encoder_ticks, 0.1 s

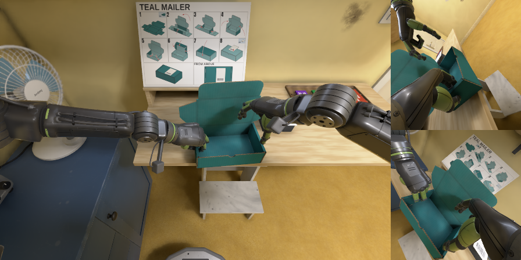R joints 58 60 -53 127 58 -67 35, 456 -172 1015, 12 7 -99, 87 47 14, 86, tips 15 -4 124, 23 98 125, 6 97 125, -10 40 66, -21 39 59. L joints 88 35 -112 108 62 -20 1, 457 -3 908, 32 -14 -94, -8 98 -17, 3, tips 13 -37 122, 24 -55 124, 5 -56 123, -10 -43 56, -22 -41 51. Torso joints 443. Base. Head 0 49. Camera 99 0 1410, 66 0 -75, 0 -100 0
2703,2729,1440,3492,2703,1286,2442,86,15,-4,124,23,98,125,6,97,125,-10,40,66,-21,39,59,3055,2445,773,3277,2749,1818,2057,3,13,-37,122,24,-55,124,5,-56,123,-10,-43,56,-22,-41,51,443,0,0,2048,2049,2602

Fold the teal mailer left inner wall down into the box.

2705,2729,1440,3489,2708,1286,2438,84,15,-2,124,23,96,125,6,96,125,-10,40,65,-21,39,59,3047,2439,765,3266,2750,1822,2052,0,19,-63,111,21,-42,119,5,-46,119,-10,-43,56,-21,-41,52,443,0,0,2048,2050,2602
